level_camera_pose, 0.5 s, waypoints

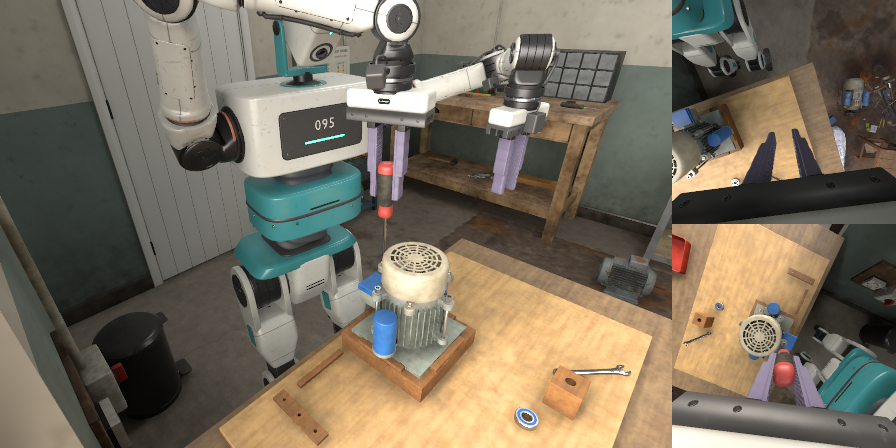R 80 265 590, 0 100 0, -87 0 49, 29. L 352 327 738, 0 100 0, 83 0 56, 30. Base. Camera 597, -1 49 87, 100 2 0
R520566398500600500413500549029 L588582435500600500583500556030 B500500500

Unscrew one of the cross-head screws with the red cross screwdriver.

R521566398500600500404500473000
